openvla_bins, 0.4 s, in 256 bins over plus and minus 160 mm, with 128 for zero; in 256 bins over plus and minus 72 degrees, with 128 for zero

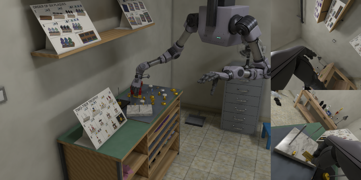R 12 40 2123, -12 92 38, -22 35 -91, 0, tips 16 40 124, 21 51 126, 5 51 125, -12 43 55, -28 40 51. L 404 -15 1426, -59 79 -14, 69 59 42, 96, tips 15 12 123, 26 -105 124, 5 -106 125, -16 -106 122, -40 -102 103. Base. Camera 975, -4 -92 -38

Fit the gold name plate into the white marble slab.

137 152 124 122 110 121 0 128 128 128 128 128 128 128 128 128 128 128 128 128 128 128 128 128 128 128 128 128 255 128 128 128 128 128 128 128 128 128 128 128 128 128 128 128 128 128 128
